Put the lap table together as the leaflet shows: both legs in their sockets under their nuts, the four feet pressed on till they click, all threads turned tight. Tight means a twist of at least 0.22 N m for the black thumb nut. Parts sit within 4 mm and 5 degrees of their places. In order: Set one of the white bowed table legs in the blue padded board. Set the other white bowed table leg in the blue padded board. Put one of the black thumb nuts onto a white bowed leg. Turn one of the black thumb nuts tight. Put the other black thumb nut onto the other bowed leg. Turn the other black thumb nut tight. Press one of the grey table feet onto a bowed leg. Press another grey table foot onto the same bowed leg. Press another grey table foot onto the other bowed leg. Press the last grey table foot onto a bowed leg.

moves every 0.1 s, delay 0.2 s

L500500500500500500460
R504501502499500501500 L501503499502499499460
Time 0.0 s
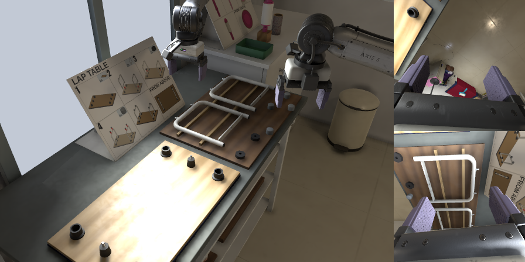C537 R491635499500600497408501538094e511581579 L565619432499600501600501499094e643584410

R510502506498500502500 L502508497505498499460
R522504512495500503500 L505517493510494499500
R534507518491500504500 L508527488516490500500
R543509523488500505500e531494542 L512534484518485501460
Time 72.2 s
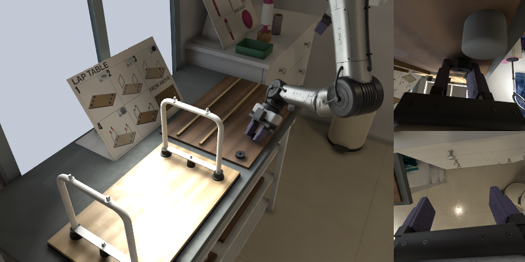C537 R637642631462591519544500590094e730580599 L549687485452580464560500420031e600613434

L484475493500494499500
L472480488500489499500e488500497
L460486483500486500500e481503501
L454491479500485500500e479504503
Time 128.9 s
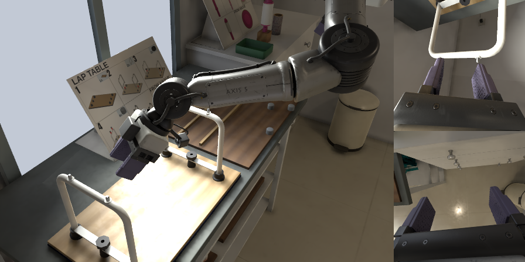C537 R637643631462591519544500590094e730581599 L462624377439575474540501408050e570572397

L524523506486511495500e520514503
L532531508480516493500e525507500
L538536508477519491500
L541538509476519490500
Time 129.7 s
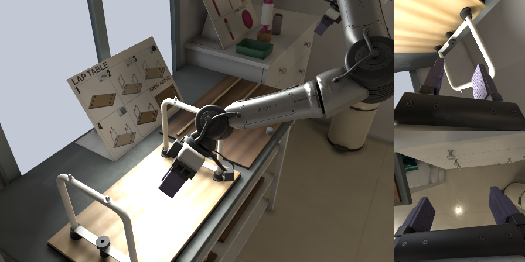C537 R637643631462591519544500590094e730581599 L489650384443572460491446416050e588579399

L540533518478520485500
L539529525480522485500e510499500
L538524531481523485500e506496498
L538521535482524485500
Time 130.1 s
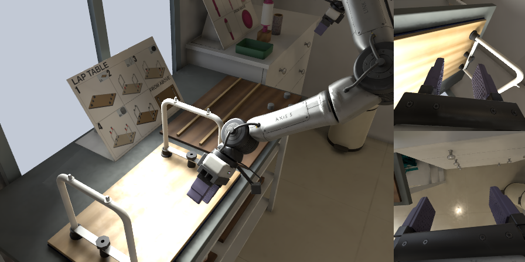C537 R637643631462591519544500590094e730581599 L506664392446570454455429445050e594581401

L538521537483525484500
L538521538483525484500
L537519538483526485500
L535517540484526487500e490503501
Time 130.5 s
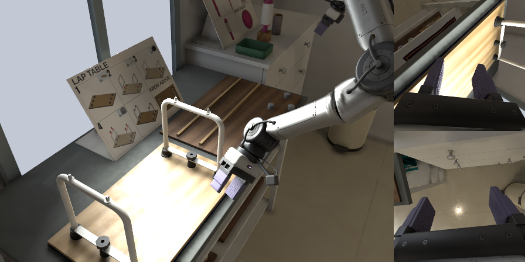C537 R637643631462591519544500590094e730581599 L522673408446571456425435486050e595581401

L532512543486528488500e487502500
L529505547487529490500e490502501
L528500549489531492500
L527498552490532493500
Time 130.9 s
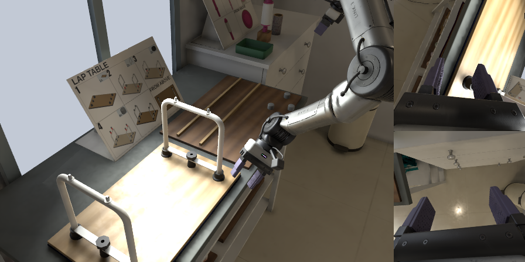C537 R637643631462591519544500590094e730581599 L536678427442572463419451532050e592582401

L526497552490532493500
L525497554489532494500
L526497554489532495500
L526497553490532496500
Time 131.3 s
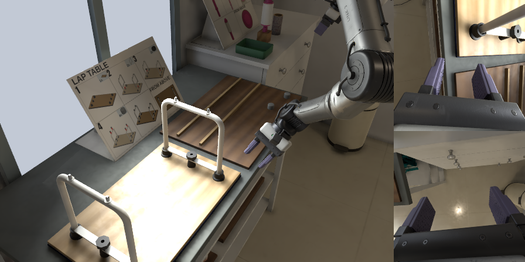C537 R637643631462591519544500590094e730580599 L546677450436574481441468574050e589585403

L526497552489533497500
L526496552489533498500
L527496554489533498500
L527497552489532499500e503521517
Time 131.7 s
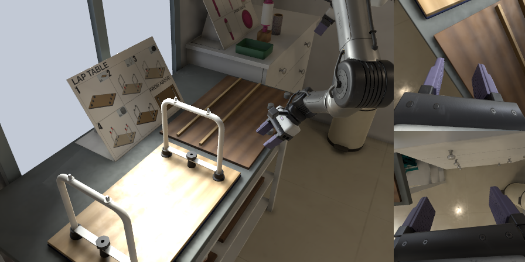C537 R637643631462591519544500590094e730580599 L557676474435576500482485597050e587592408

L524498546490529500500
L520498538493523500500
L511498522496514500500
hold
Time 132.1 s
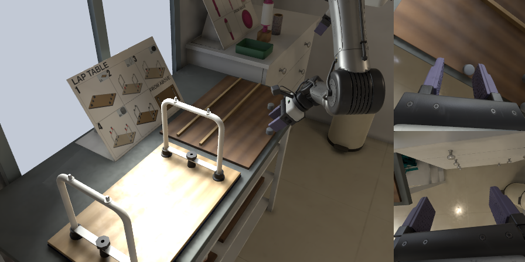C537 R637643631462591519544500590094e730581599 L567674494439578516524499597050e587600415

hold
hold
L497506502
L493513504
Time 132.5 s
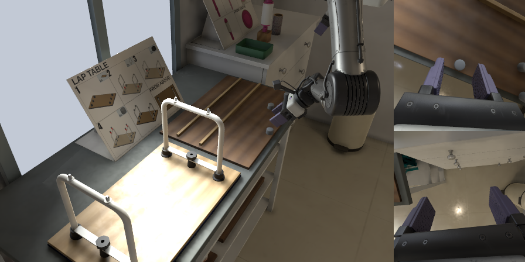C537 R637643631462591519544500590094e730581599 L568674496440578517528500596050e587601415

L490521507
L490527507
L492526505
L495520502
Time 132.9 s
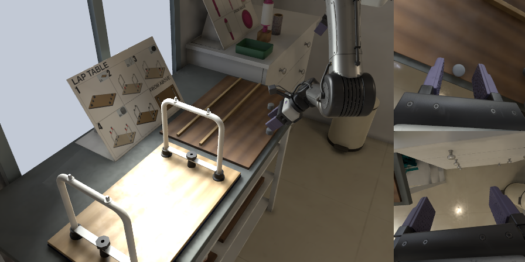C537 R637643631462591519544500590094e730581599 L564683498440578517528500596050e586605419

L498511500
hold
hold
L500500500500500500460
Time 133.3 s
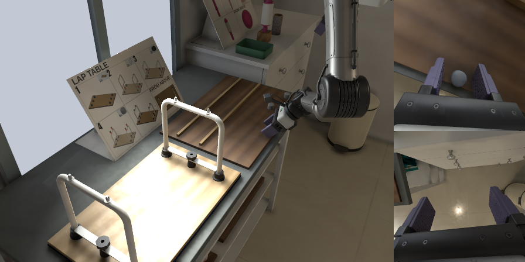C537 R637643631462591519544500590094e730581599 L563688498440578517528500596050e586607422

L500500500500500500460
L500500500500500500460
hold
L500500500500500500460
hold
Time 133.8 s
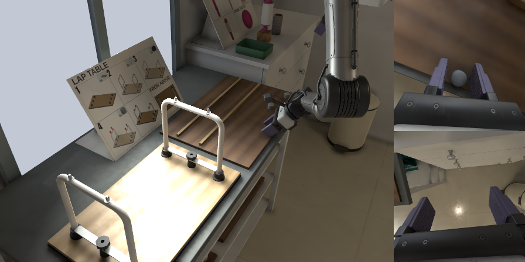C537 R637643631462591519544500590094e730581599 L563688498440578517528500596031e586607422

hold
hold
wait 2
L500495500
L500489500
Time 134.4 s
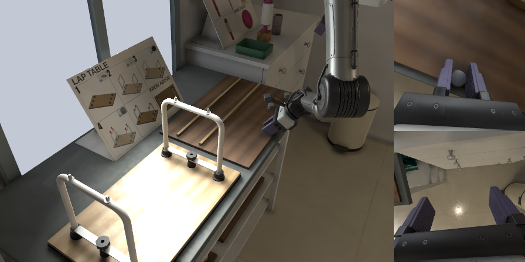C537 R637643631462591519544500590094e730580599 L563688498440578517528500596025e586607422

L498481499
L495474497500498500500
L487470494501495501500
L476469490501493502500
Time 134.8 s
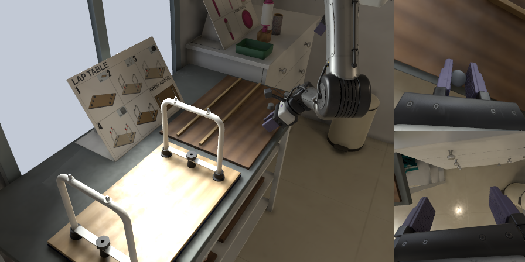C537 R637643631462591519544500590094e730580599 L562680498440578517527500596025e585604419

L466470485500490502500
L459470482500488503500
L457471481500487503500
L457471480500486503500
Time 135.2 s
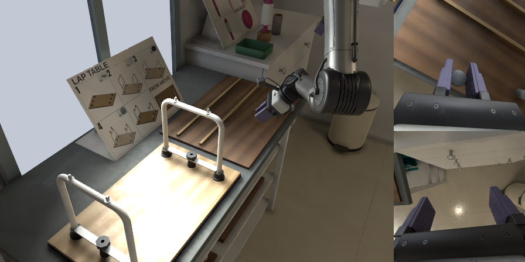C537 R637643631462591519544500590094e730580599 L549667491436576509513500599025e579598413

L458471480500487503500
L458471481500487501500
L458471482500487499500
L458470483500488498500
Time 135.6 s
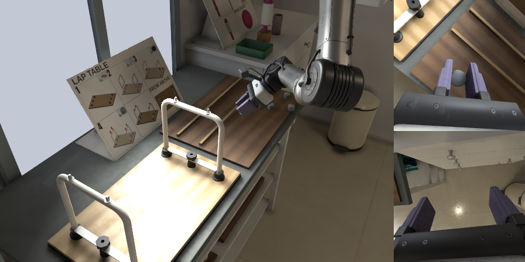C537 R637643631462591519544500590094e730580599 L531655482434575496494500600025e570591408

L458470483500488497500
L458471483500488497500
L460469483500487498500
L461468482500486498500
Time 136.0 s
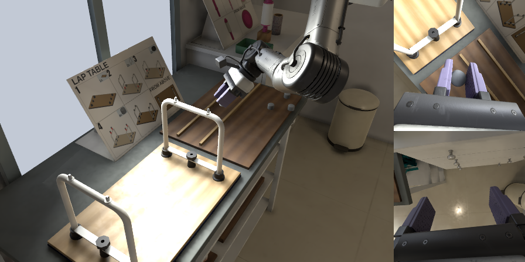C537 R637643631462591519544500590094e730580599 L513642474438577485476500597025e557582405

L463466482500484499500
L465466481500483500500e486485499
L469474482500485500500
L472485483500489500500
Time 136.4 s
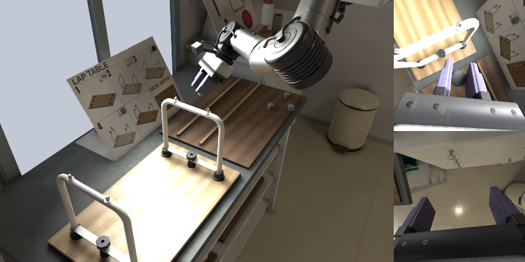C537 R637643631462591519544500590094e730580599 L497628466445579472454500589025e549573404

L476496485500494501500
L481503488
L490504493
hold
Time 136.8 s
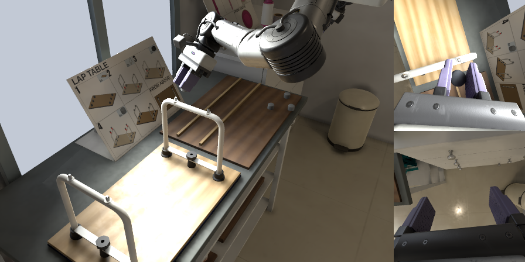C537 R637643631462591519544500590094e730580599 L487625459448578466445500584025e546570403

hold
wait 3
L498501499
L496502498
L495502498
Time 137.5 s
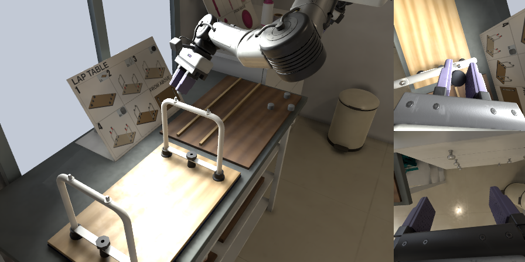C537 R637643631462591519544500590094e730580599 L486625458448578466445499584025e546569403

L495502498
L495502498
L495503498
L495503498
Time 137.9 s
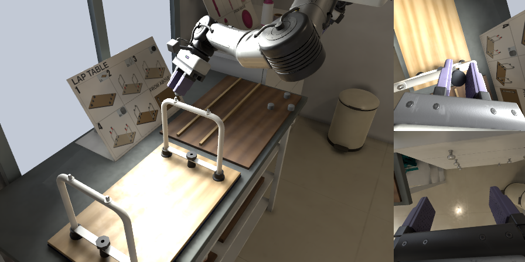C537 R637643631462591519544500590094e730580599 L484626457448578466445500584025e546569403

L496503498
L497503498
L498504499
L499505500
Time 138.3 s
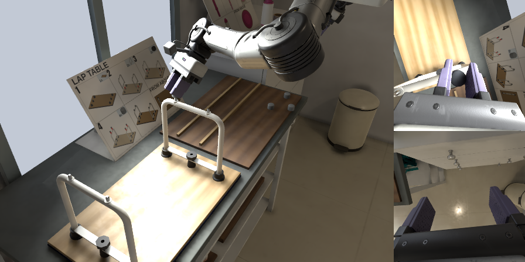C537 R637643631462591519544500590094e730580599 L482627456448578466445500584025e546570404

L500506500
L501506500
L500506500
L500505500
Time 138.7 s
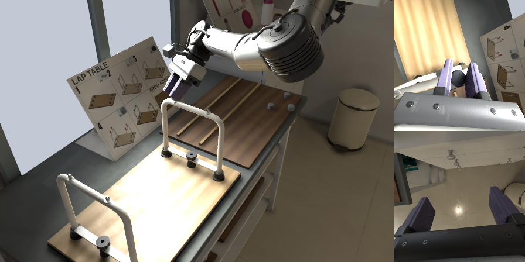C537 R637643631462591519544500590094e730580599 L482630456448578466445500584025e546571404

L500506500
L501508500
L501511500
L501512500
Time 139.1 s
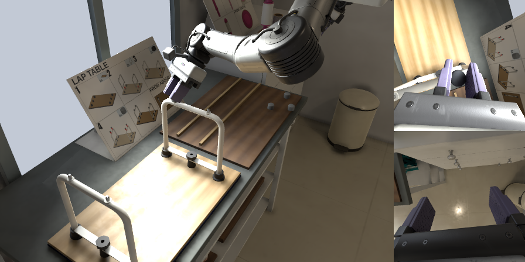C537 R637643631462591519544500590094e730580599 L482630456447578466445500584025e546572404

L501500501
hold
hold
hold
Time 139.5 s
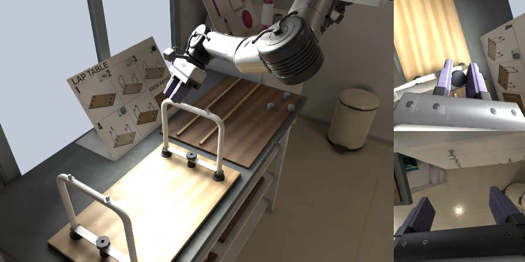C537 R637643631462591519544500590094e730581599 L482631456448578466445500584025e546572404

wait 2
L500497501
L500496501
hold
L500495501
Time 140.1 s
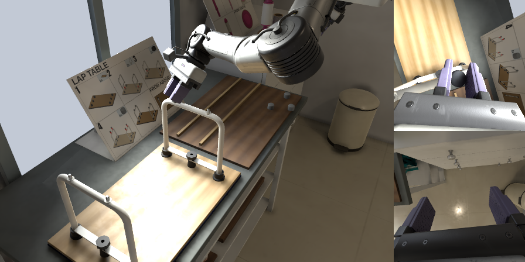C537 R637643631462591519544500590094e730580599 L482631456448578466445500584025e546571404

hold
hold
L499497501500499500523
L499498501
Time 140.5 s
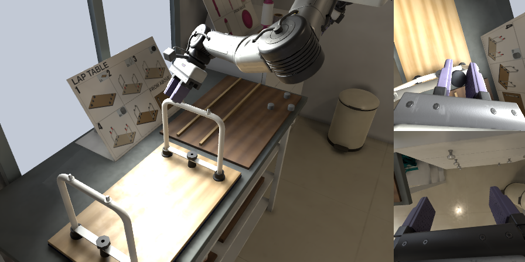C537 R637643631462591519544500590094e730580599 L482631456448578466445500584025e546571404

hold
hold
hold
hold
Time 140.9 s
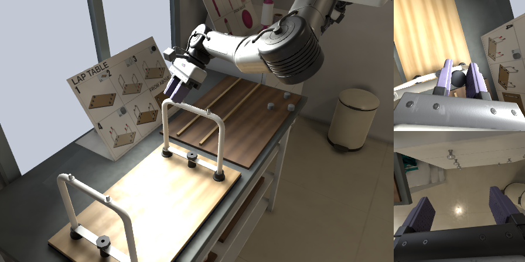C537 R637643631462591519544500590094e730580599 L482630456448578466445499583034e546571404

hold
hold
hold
hold
hold
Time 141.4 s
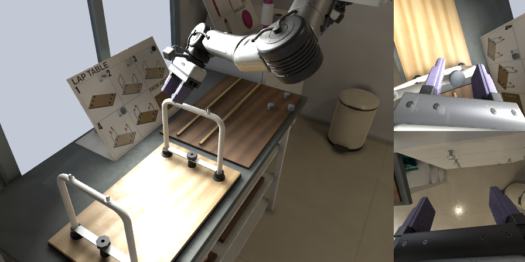C537 R637643631462591519544500590094e730580599 L482630456448578466445500583048e546571404

L501500500
hold
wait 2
L502496501
L505491502
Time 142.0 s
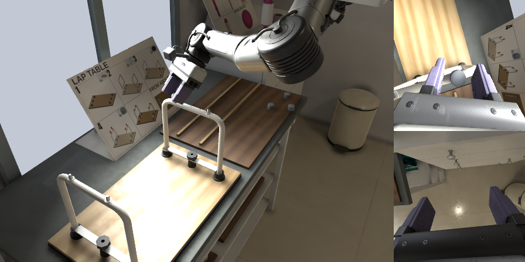C537 R637643631462591519544500590094e730580599 L482630456448578466445500583048e546571404

L509483505500501500500
L512479508499502500500
L518487514499506501500
L523500519499511502500
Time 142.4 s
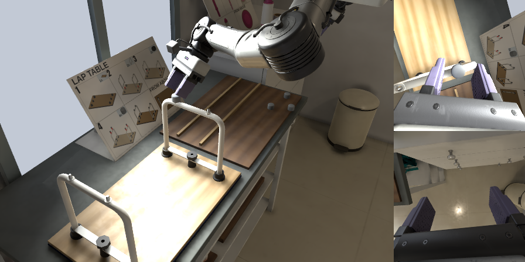C537 R637643631462591519544500590094e730580599 L486624459447578466446500584048e545568403

L529516524498518503500e508510500
L532527527498522504500
L535532530499524505500
L536531532500525504500
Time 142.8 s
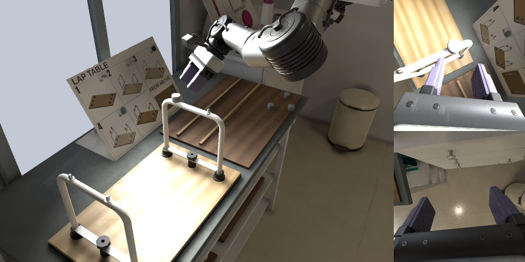C537 R637643631462591519544500590094e730580599 L497629469437575478467500595048e548572403

L537527533500526503500
L538524534500526502500
L540522536500527501500
L541522536500527501500
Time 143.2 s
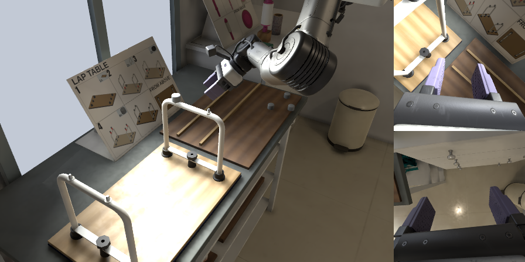C537 R637643631462591519544500590094e730580599 L512641483430571503504500600048e555581406

L541522536501527501500
L541521536501526500500
L542521535500526500500
L542522535500526499500
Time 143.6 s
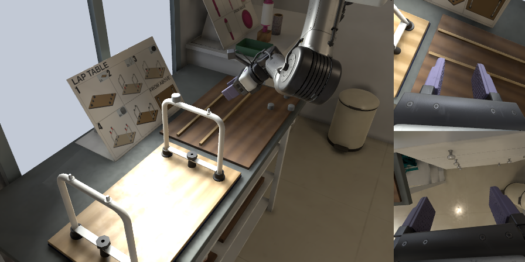C537 R637643631462591519544500590094e730580599 L530650500435570530542501591048e560589409

L542523534499525498500
L542523533499523498500
L543524532498523497500
L543525531497522497500e503522522
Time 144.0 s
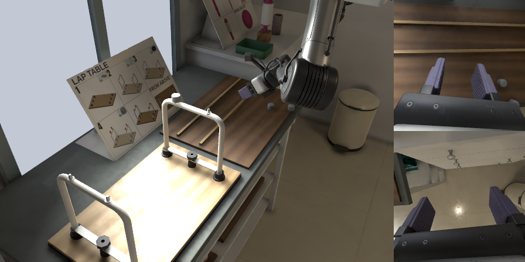C537 R637643631462591519544500590094e730580599 L547659515451571550572501569048e562598416

L543525531496522497500e502523525
L543524530496522497500
L537521527496520498500
L529518521497516499500
